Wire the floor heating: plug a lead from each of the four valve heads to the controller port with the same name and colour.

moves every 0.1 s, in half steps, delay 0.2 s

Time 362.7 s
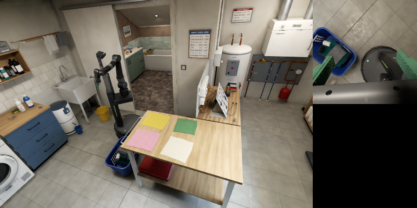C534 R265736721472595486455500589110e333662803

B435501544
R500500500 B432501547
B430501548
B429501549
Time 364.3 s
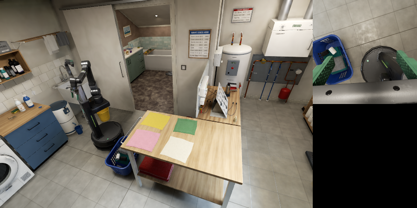C534 R215736657483595475417500556110e233662762

B495500504
B496500504
B490501508
B482502513
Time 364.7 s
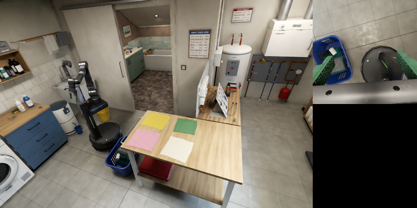C534 R213736654483595474416500554110e230662759

B475502519
B468502525
B462502530
B456502534
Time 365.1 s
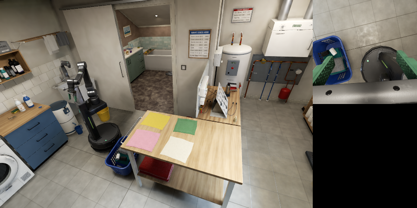C534 R212736649484595473414500551110e225662755

B451502538
B446502542
B441502546
B436502550
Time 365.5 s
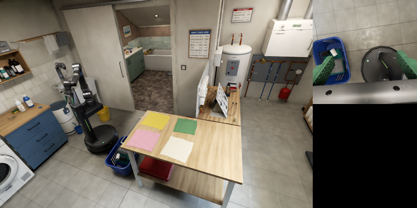C534 R208736636487595472409500542110e211662742

B433502552
B431502554
B429502556
B427501557
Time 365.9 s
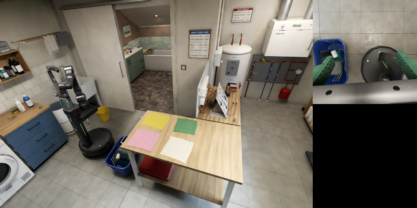C534 R206736616491595470404500529110e193662722

B427501557
B427502557
B428502557
B429502556
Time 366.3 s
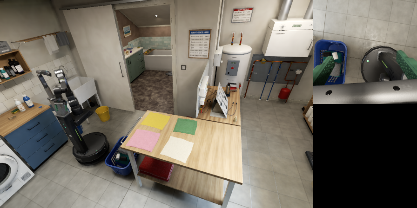C534 R206736592496595469401500512110e176662695

B431502554
B434502551
B438502548
B442502546
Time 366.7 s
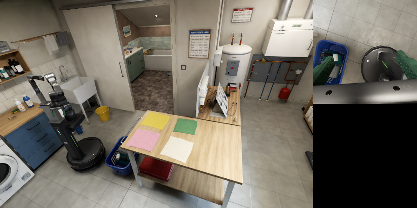C534 R212736567502595469400500493110e162662659

B446502542
B451502538
B457502533
B463502529
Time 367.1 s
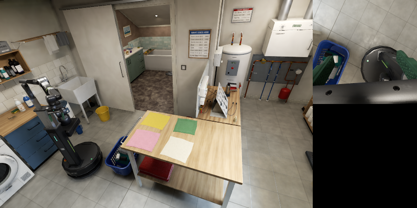C534 R218736552506595470402500481110e158662641

B470502524
B477502519
B484501513
B490500507
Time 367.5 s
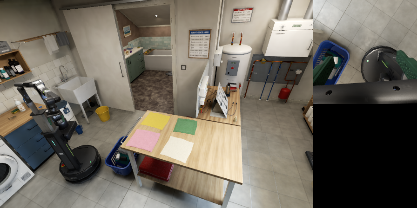C534 R223736541508595471404500473110e155662624

B495500503
B495501504
B489502509
B480503515
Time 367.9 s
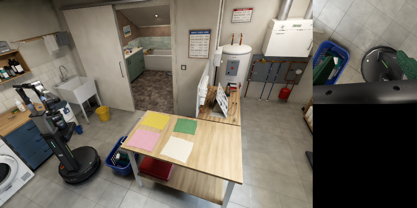C534 R225736538509595471405500470110e155662618

B473503521
B466504527
B460504531
B454505536
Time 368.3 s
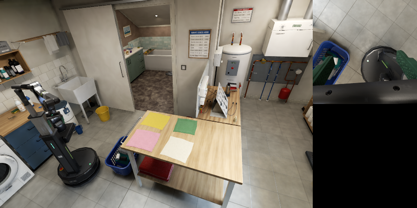C534 R228736533510595471406500466110e155662611

B448505540
B443505544
B439505548
B436506551
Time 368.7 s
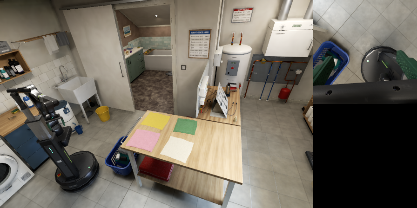C534 R235736522513595472410500457110e154662591

B432506553
B430506555
B428506556
B427506557
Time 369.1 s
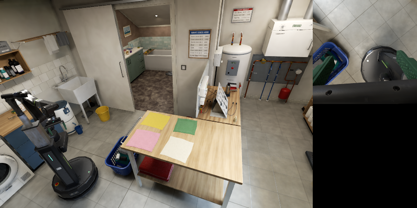C534 R249735504518595475419500442110e159662555

B427506557
B428506556
B429506555
B431506554
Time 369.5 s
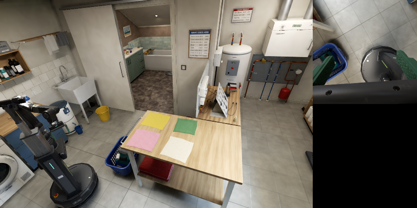C534 R265736491521595478428500430110e166662532

B434505552
B438505549
B442505545
B447506541
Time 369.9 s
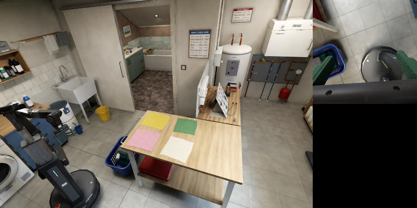C534 R283736480525595482440500420110e179662504

B452505537
B458504533
B464504528
B471504523
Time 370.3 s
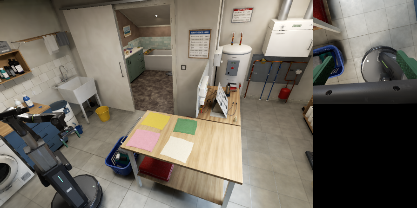C534 R300736472527595485452500412110e195662480

B478503518
B485501512
B493501506
hold
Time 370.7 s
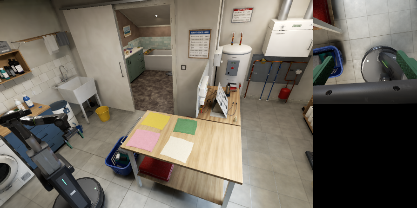C534 R308736470528595487457500410110e201662473

hold
hold
hold
hold
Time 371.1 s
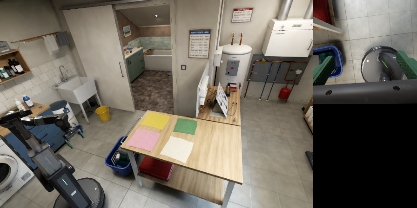C534 R309735470528595487458500409110e202662472

B497499500
B491498501
B485497502
B479496502
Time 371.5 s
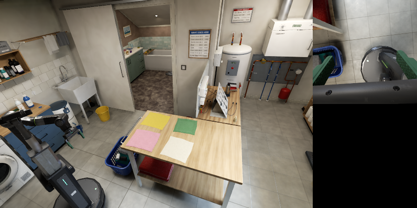C534 R309736470528595487458500409110e203662472

B473495502
B467494503
B462493504
B457492504
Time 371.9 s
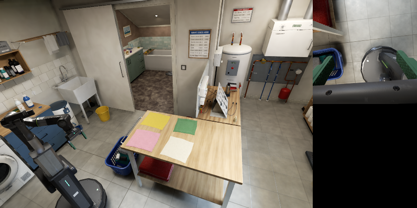C534 R318736466528595487459500409110e214662467

B453491504
B448490505
B444489505
B440489505
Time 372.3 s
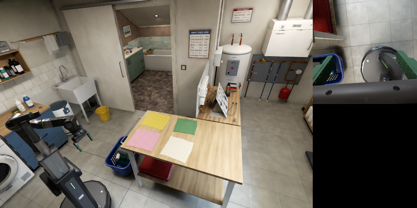C534 R333736460528595488460500408110e227662460

B437488506
B434487507
B432487506
B430487506
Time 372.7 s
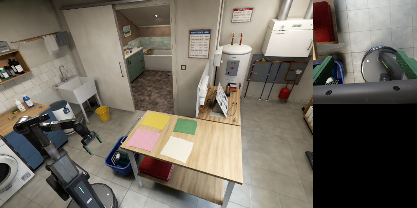C534 R357736451528595488461500408110e251662450

B428486507
B427485507
B427485507
B427486507
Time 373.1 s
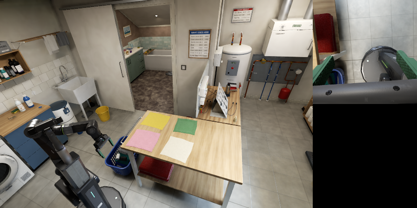C534 R385736441529595489463500407110e279662438

B428486507
B428486506
B430487506
B432487506
